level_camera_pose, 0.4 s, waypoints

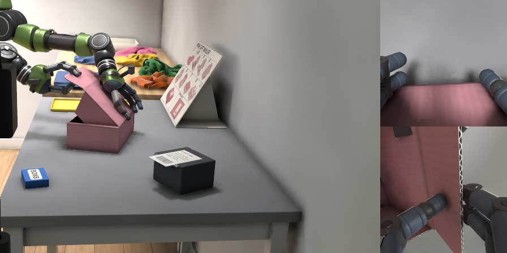R -327 306 1505, 98 -14 -11, -14 -99 2, 0, tips 0 -4 143, 12 11 145, -12 10 146. L -157 412 1555, 58 81 -7, -20 6 -98, 79, tips 0 49 145, 12 -48 147, -12 -48 147. Base. Camera 1284, 2 28 96, 100 -7 0
R418576626598486489486401502000t500500500i500500500m500500500 L461603639558581493480506402079t500500500i500500500m500500500 B500500500

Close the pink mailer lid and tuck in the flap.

R418585626595469491469405503000t500517491i500480489m500474486 L461603639557581492479505402080m500499500
